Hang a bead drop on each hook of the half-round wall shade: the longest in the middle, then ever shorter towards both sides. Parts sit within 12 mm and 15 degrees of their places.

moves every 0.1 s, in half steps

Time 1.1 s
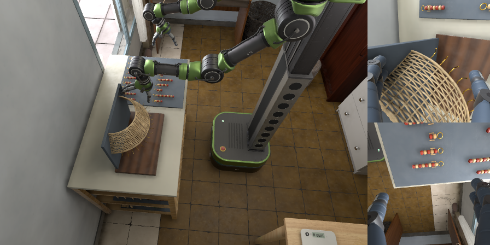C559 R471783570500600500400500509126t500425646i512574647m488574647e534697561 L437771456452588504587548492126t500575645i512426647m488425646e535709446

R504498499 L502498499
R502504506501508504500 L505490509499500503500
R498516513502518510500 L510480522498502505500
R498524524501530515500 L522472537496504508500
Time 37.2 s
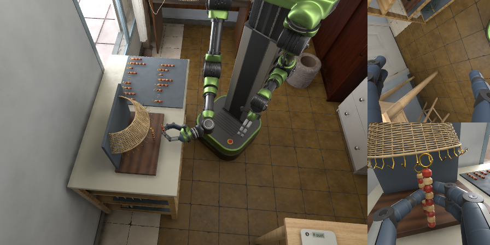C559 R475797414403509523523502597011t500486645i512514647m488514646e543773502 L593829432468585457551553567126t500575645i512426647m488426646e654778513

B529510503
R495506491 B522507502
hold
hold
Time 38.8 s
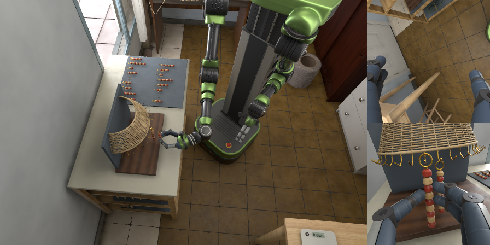C559 R472798405403510523523501597011t500486645i512514647m488514646e539773493 L589829424468585458551553568126t500575645i512426647m488426646e650778505

R503500497
R501498496501502497500
hold
hold
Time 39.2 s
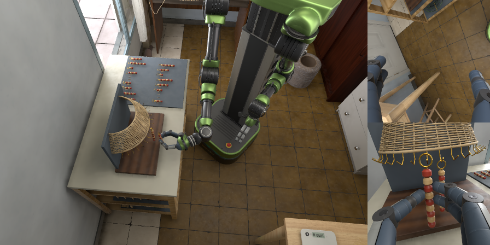C559 R472799404403510524524500597011t500486645i512514647m488514646e539771491 L590829424468585458551553568126t500575645i512426647m488426646e650778505

hold
hold
R486500507
R472502512501500502500
R465504515
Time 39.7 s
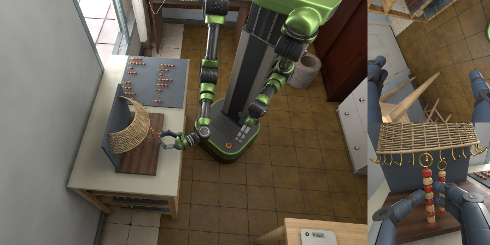C559 R469799405403510524524500597011t500486645i512514647m488514646e538771492 L590829424468585458551553568126t500575645i512426647m488426646e650778505

R464504513
R470506511
R474508509
R479510507
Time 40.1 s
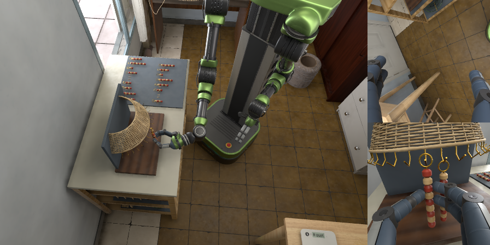C559 R463800406403510524524499597011t500486645i512514647m488514646e536772492 L589829424468585458551553568126t500575645i512426647m488426646e650778505

R481512507
R486514507
R489512506
R495506504
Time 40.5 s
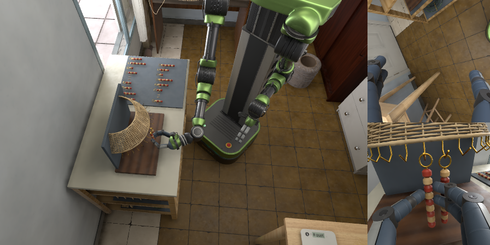C559 R461803407403510524524500597011t500486645i512514647m488514646e534771492 L589829424468585458551553568126t500575645i512426647m488426646e650778505

hold
R501500502
hold
hold
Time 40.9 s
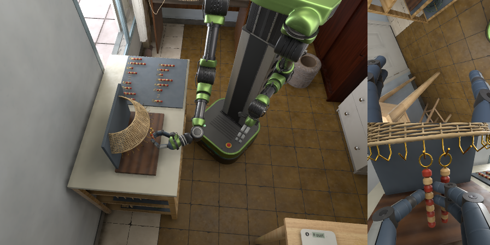C559 R461803407403510524524500597011t500486645i512514647m488514646e534771492 L589829424468585458551553568126t500575645i512426647m488426646e650778505

hold
hold
R503498501t500501500i500499500m500499500
R506498500t500501500i500499500m500499500
R515498499t500498500i500502500m500502500
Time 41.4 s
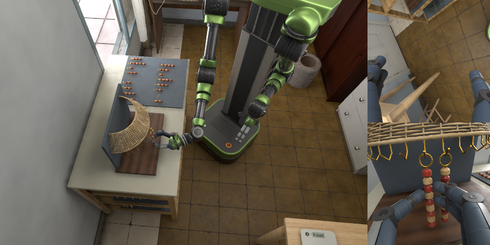C559 R461803407403510524524500597012t500486645i512514647m488514646e534771492 L589829424468585458551553568126t500575645i512426647m488426646e650778505

R526498497t500497500i500503500m500503500
R546498492
R563500486500498500500m500501500
R563506486497490499500t500499500
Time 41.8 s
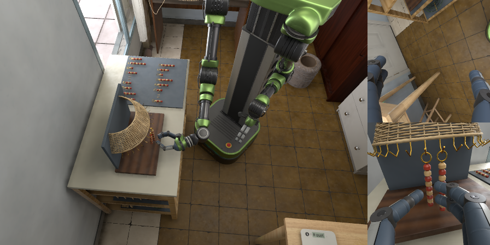C559 R470803405403510523523500597017t500483645i512517647m488516646e537771491 L589829424468585458551553568126t500575645i512426647m488426646e650778505

R552514490494480500500
R533524497492468501500
R520530501489460500500m500501500
R507532508489456500500
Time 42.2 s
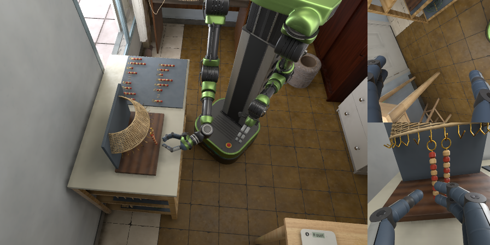C559 R476808403401511503503505600017t500482645i512517647m488517646e540777500 L590829424468585458551553568126t500575645i512426647m488426646e650778505

R501530515489456498500
R497526520490456497500
R494522524492456495500
R492516526495456491500
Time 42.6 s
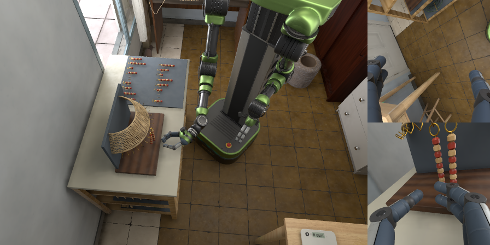C559 R475813405404513475476511596018t500482645i512517647m488517646e539784517 L589829424468585458551553568126t500575645i512426647m488426646e650778505

R493510528497456491500
R494504525500462489500
R497502522503470490500
R501498515502480493500
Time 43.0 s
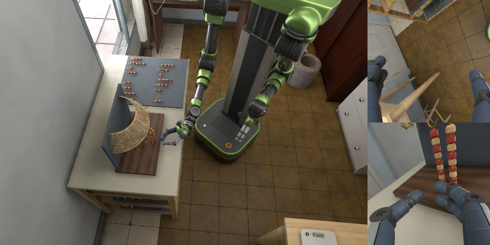C559 R474814409413519454456513589018t500482645i512517647m488517646e540788530 L589829425468585458551553568126t500575645i512426647m488426646e650778505

hold
hold
hold
hold
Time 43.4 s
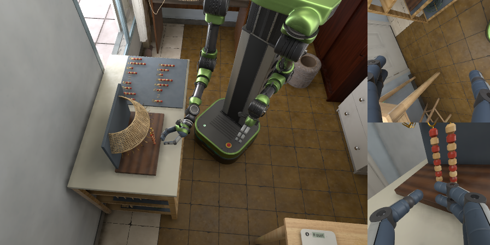C559 R474814409415520452454513588018t500482645i512517647m488517646e540788532 L589829425468585458551553568126t500575645i512426647m488426646e650778505

B497498500
B489490500
B477480500
B466472500
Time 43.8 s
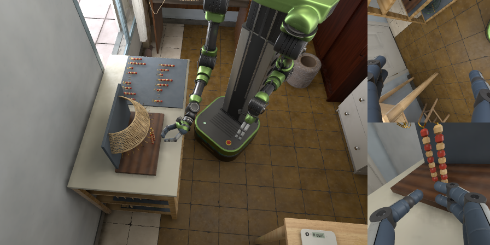C559 R475815417415520452454513588018t500482645i512517647m488517646e540788539 L590830432468585458551552568126t500575645i512426647m488426646e650778512

B460467500
B458464501
B461467501
B468473500
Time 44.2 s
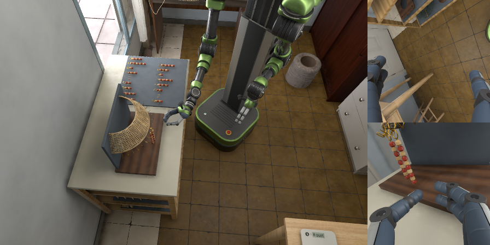C559 R477814442415520452454514588018t500482645i512517647m488517646e542788562 L592829457468585457551553567126t500575645i512426647m488426646e652778535

B478482500
B490492500
hold
hold
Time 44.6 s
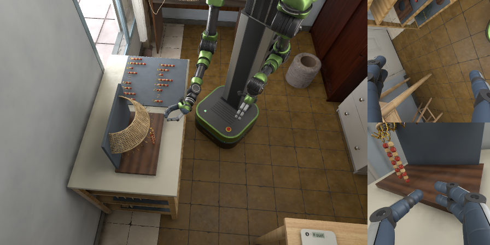C559 R478814447415520452454513588018t500482645i512517647m488517646e543788569 L593829462468585458551553568126t500575645i512426647m488426646e653778543

hold
hold
hold
hold
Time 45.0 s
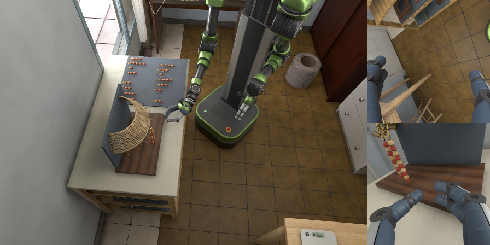C559 R478814446415520452454513588018t500482645i512517647m488517646e543788569 L593829462468585458551553568126t500575645i512426647m488426646e653778542

hold
hold
R481502519500496494500
R462502543498492488500
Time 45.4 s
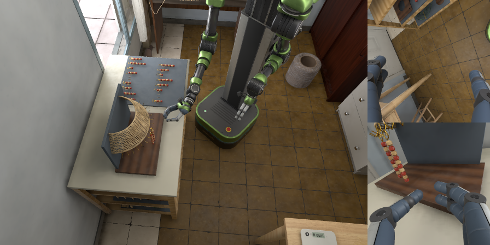C559 R476815448416522451453514587018t500482645i512517647m488517646e543788570 L593829461468585458551553568126t500575645i512426647m488426646e653778542

R444502569498492482500
R435500585496492478500
R429502598499494473500
R427500605500498470500
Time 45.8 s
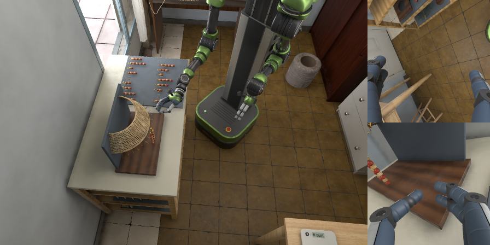C559 R464815463422533446451523584018t500482645i512517647m488517646e545789579 L593829462468585458551553568126t500575645i512426647m488426646e653778542

R426498607504500469500
R427498609507502468500
R430498612509506467500
R432498614511508464500
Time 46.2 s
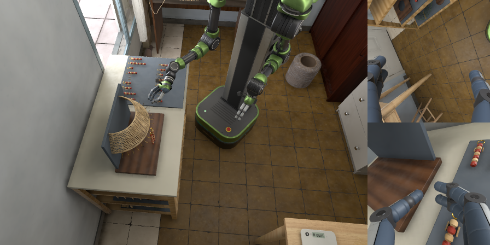C559 R451816483431551449458528586018t500482645i512517647m488517646e547790583 L593829462468585458551553568126t500575645i512426647m488426646e653778542

R435498615512510464500
R438498616514510463500
R440498617514512463500
R443496618516512462500
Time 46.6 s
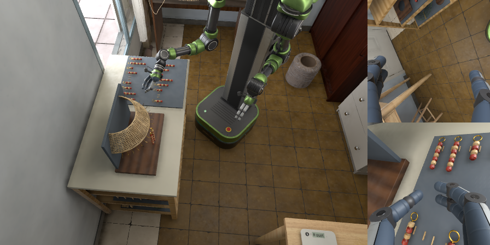C559 R440816504442570458470530591018t500482645i512517647m488517646e544790582 L593829462468585458551553568126t500575645i512426647m488426646e653778542

R445498620518514462500
R447498619518514462500
R450498620519514463500
R454500621521514463500
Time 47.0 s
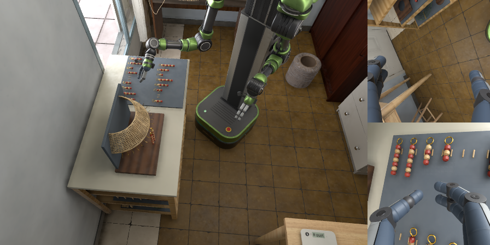C559 R430816526458586471484525596018t500482645i512517647m488517646e535789580 L593829462468585458551553568126t500575645i512426647m488426646e653778542

R457502622521514463500
R459504623520516461500
R461508622521516463500
R462512620521514463500
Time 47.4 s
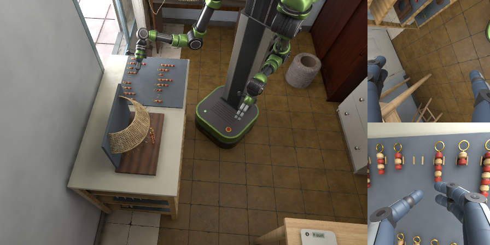C559 R423818549478596485498515599018t500482645i512517647m488517646e521786581 L593829462468585458551553568126t500575645i512426647m488426646e653778542

R467516614519512465500
R470516606518512468500
R477514591516510473500
R483510572513508478500
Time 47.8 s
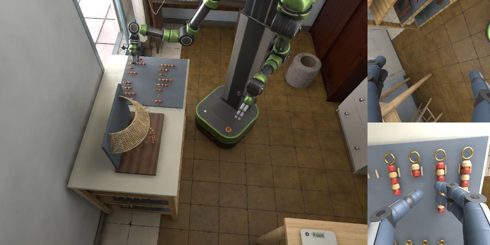C559 R417821568496600496507504600018t500482645i512517647m488517646e507781585 L593829462468585458551553568126t500575645i512426647m488426646e653778542

R491506541
R496502518
R501498504
hold
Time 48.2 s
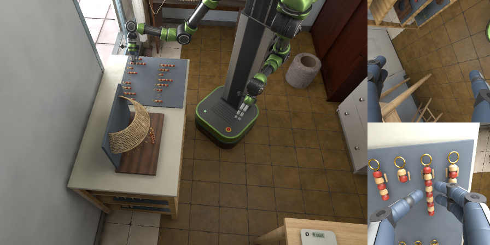C559 R416822572500600499508501600018t500482645i512517647m488517646e503779586 L593829462468585458551553568126t500575645i512426647m488426646e653778542

hold
hold
hold
R504498499
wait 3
R504508499
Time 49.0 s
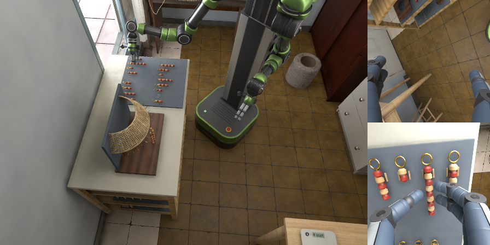C559 R417822571500600499508501600018t500482645i512517647m488517646e504779586 L593829462468585458551553568126t500575645i512426647m488426646e653778542

R506520500502502499500
R506526500
R504526501
R503520501
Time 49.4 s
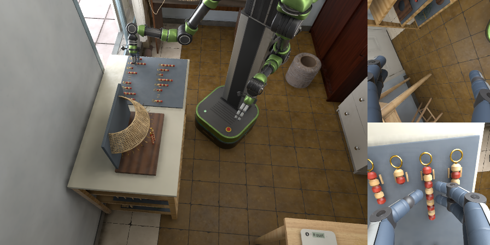C559 R417826571500600500509500600018t500482645i512517647m488517646e504779586 L593829462468585458551553568126t500575645i512426647m488426646e653778542

R503514501
R503508501
hold
R502500499
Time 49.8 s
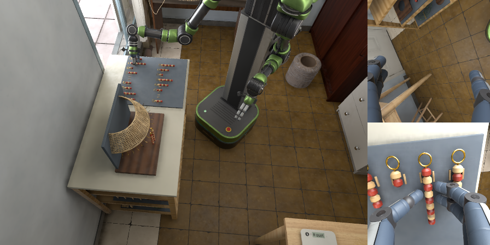C559 R417828571500600500509500600018t500482645i512517647m488517646e505779586 L593829462468585458551553568126t500575645i512426647m488426646e653778542

hold
Ri500500499
Rt500504500i500496500m500496500
Rm500495500
Rt500501500i500499500m500499500
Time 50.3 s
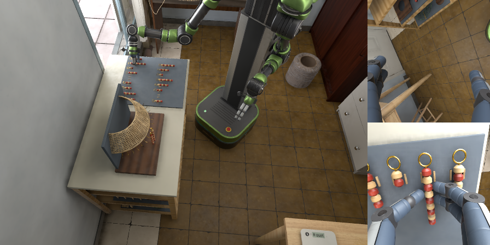C559 R417828571500600500509500600013t500484646i512514647m488514647e505779586 L593829462468585458551553568126t500575645i512426647m488426646e653778542

Rt500505498i500496499m500497499
R503498501t500507498i500495499m500496499
R501492497t500506498i500496499
R497484492i500496499m500496499
